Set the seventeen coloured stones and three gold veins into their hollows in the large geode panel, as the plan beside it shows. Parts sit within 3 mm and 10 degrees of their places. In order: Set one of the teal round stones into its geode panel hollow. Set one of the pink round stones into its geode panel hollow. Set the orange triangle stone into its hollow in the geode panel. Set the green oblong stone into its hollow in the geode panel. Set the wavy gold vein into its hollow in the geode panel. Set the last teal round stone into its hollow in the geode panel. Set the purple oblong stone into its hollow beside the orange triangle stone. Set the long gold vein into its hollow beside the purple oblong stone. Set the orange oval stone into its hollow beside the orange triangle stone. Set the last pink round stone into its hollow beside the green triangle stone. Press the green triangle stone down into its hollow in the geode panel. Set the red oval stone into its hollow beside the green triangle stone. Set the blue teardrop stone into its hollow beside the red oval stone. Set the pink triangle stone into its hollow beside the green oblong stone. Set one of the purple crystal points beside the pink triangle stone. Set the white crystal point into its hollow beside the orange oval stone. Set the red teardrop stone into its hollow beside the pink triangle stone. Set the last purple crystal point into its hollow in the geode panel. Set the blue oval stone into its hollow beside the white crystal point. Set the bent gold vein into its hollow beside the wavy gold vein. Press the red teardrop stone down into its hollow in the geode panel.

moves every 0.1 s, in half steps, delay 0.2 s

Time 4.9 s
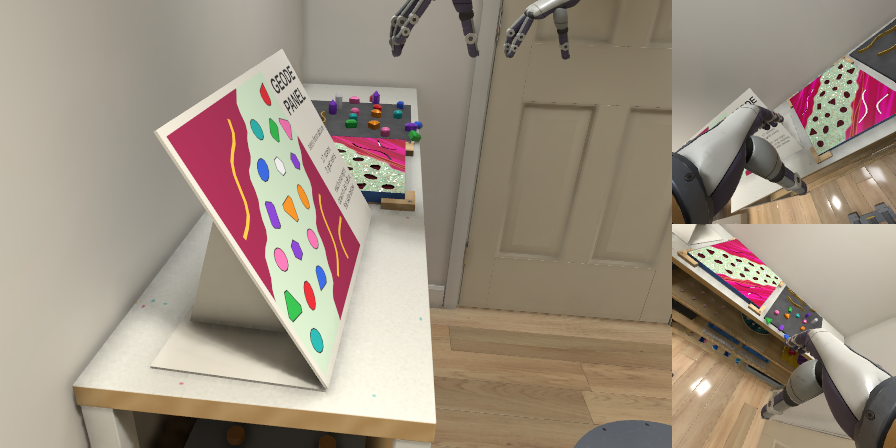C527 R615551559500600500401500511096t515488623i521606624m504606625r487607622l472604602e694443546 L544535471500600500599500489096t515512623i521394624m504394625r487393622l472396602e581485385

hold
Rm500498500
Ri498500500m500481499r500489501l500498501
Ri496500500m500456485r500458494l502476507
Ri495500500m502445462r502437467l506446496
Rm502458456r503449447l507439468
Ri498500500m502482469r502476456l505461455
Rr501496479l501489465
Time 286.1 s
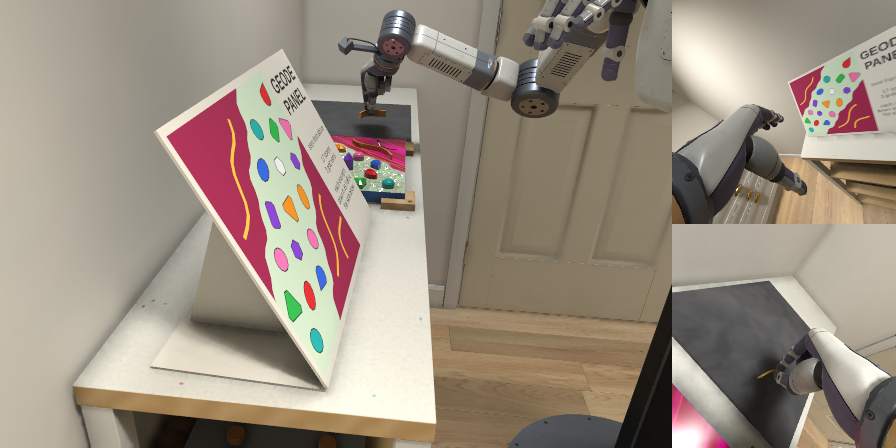C527 R525586569498600509474491596000t515539624i517552625m506545563r490542556l478541551e613566541 L567524395468594487586534537096t515512623i521394624m504394625r487393622l472396602e603457334

R508498442499428501500
R508500442499428501500
R507500440500428500500
R507500440499428499500
R506500442497428500500
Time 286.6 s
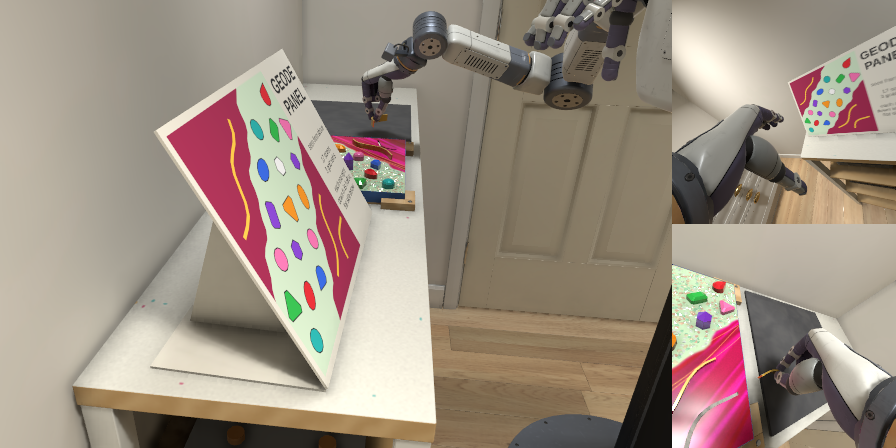C527 R527586554493600506424491564000t515539624i517552625m506545563r490543556l478542551e630562543 L567524395468594487586534537096t515512623i521394624m504394625r487393622l472396602e603457334

R507500443497428500500
R507500443499428501500
R507500443499430501500e508472518
R504502452499438501500e497484511
R503502462497450500500
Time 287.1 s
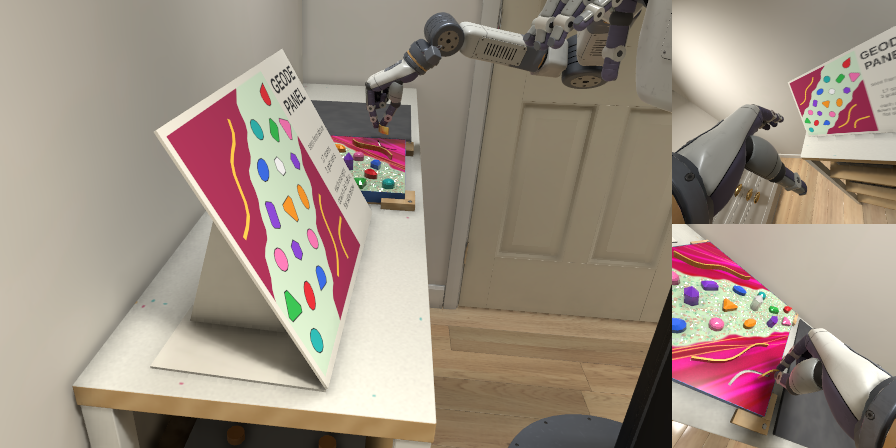C527 R529586539492600501401492507000t515539624i517552625m506545563r490543556l478542551e638552549 L567524395468594487586534537096t515512623i521394624m504394625r487393622l472396602e603457334

R501508476499468499500
R501514487499484499500
R501514496
R501512499
hold
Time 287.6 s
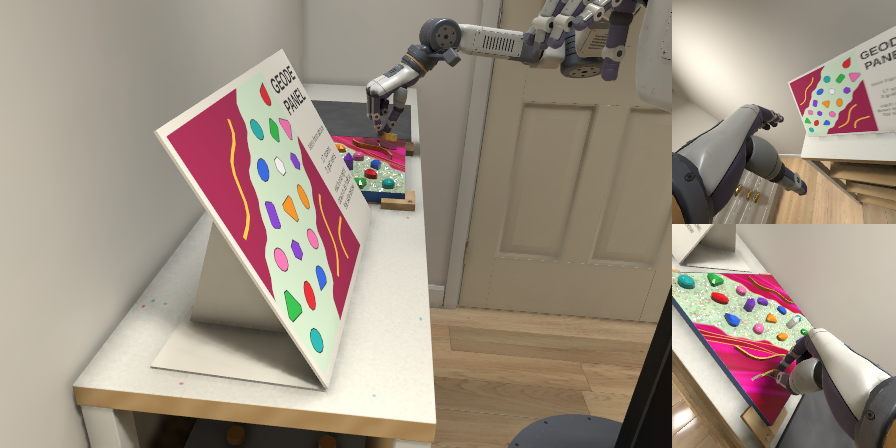C527 R530587531492600497405492471000t515539624i517552625m506545563r490543556l478542551e637548552 L567524395468594487586535537096t515512623i521394624m504394625r487393622l472396602e603457334

Rt503510496
hold
hold
hold
R499502499501502501500
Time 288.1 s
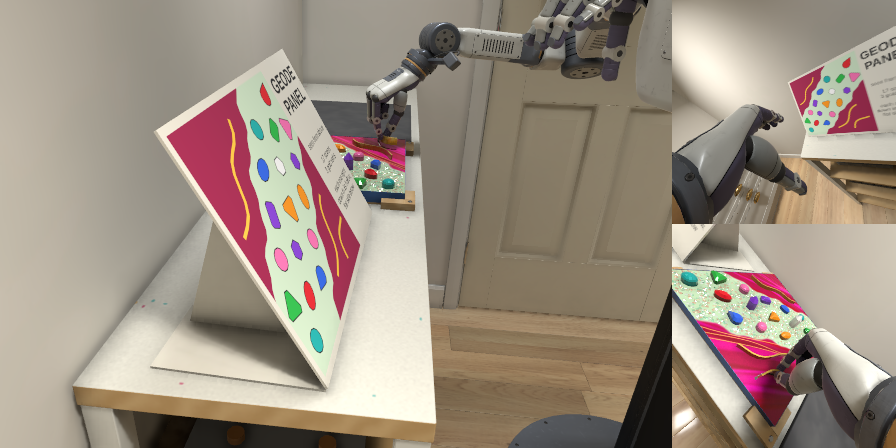C527 R530589530492600497405492470000t515539624i517552625m506545563r490543556l478542551e637548552 L567524395468594487586534537096t515512623i521394624m504394625r487393622l472396602e603457334

R499504499501504501500
R499508499
R500512500
R500512500
R500508500
